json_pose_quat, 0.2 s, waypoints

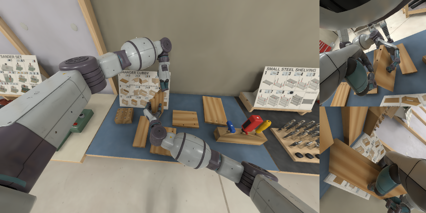R 717 66 920, 93 -36 1, 36 93 -1, 11, tips 22 40 153, 31 72 154, 8 72 154. L 771 34 1009, 1 1 -100, 96 29 2, 0, tips 23 -45 131, 28 -68 132, 9 -54 86. Base. Head 5 46. Camera 196 6 1437, 70 6 -71, 8 -100 0
{"right": {"position": [0.717, 0.066, 0.920], "rotation": [0.698, 0.126, 0.692, -0.133], "gripper": 0.011, "thumb": [0.022, 0.040, 0.153], "index": [0.031, 0.072, 0.154], "middle": [0.008, 0.072, 0.154]}, "left": {"position": [0.771, 0.034, 1.009], "rotation": [0.002, 0.597, 0.802, 0.008], "gripper": 0.000, "thumb": [0.023, -0.045, 0.131], "index": [0.028, -0.068, 0.132], "middle": [0.009, -0.054, 0.086]}, "base": [0.000, 0.000, 0.000], "head": [0.081, 0.799]}

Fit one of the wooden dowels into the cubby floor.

{"right": {"position": [0.719, 0.066, 0.919], "rotation": [0.697, 0.124, 0.693, -0.134], "gripper": 0.000, "thumb": [0.023, 0.078, 0.136], "index": [0.029, 0.048, 0.144], "middle": [0.007, 0.056, 0.145]}, "left": {"position": [0.773, 0.035, 1.002], "rotation": [0.002, 0.596, 0.803, 0.005], "thumb": [0.024, -0.047, 0.130], "index": [0.028, -0.067, 0.132], "middle": [0.009, -0.054, 0.085]}}
